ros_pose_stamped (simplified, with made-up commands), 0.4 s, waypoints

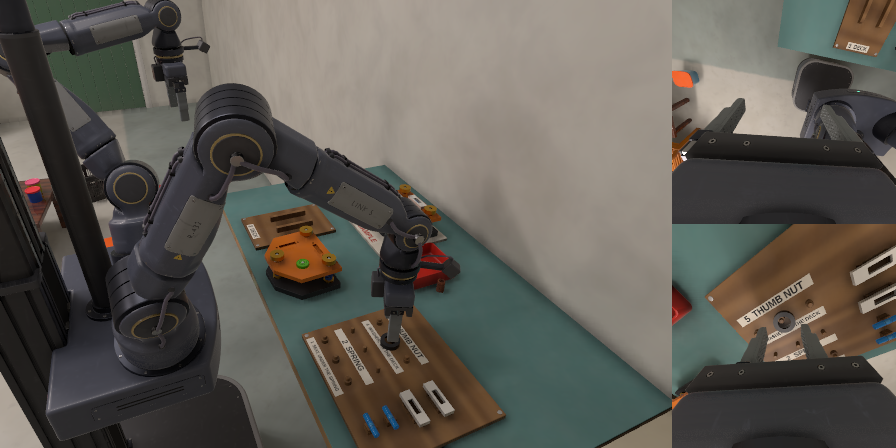R 460 -310 52, 0 1 -100, -44 -90 -1, 48. L 203 382 276, 0 0 -100, 10 -100 0, 110. Base. Camera 107 -821 663, 35 77 -54, 91 -40 2
right_pose: {position: {x: 0.4603, y: -0.3102, z: 0.0518}, orientation: {x: -0.974, y: 0.225, z: 0.001, w: 0.004}}
right_gripper: {position: 0.0478}
left_pose: {position: {x: 0.2029, y: 0.3816, z: 0.2761}, orientation: {x: -0.999, y: -0.049, z: -0.001, w: 0.002}}
left_gripper: {position: 0.1100}
base: {forward: 0.0000, left: 0.0000, turn_left: 0.000}

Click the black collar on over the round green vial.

right_pose: {position: {x: 0.4609, y: -0.3105, z: 0.0161}, orientation: {x: -0.974, y: 0.225, z: 0.001, w: 0.004}}
left_pose: {position: {x: 0.2029, y: 0.3815, z: 0.2761}, orientation: {x: -0.999, y: -0.049, z: -0.001, w: 0.002}}
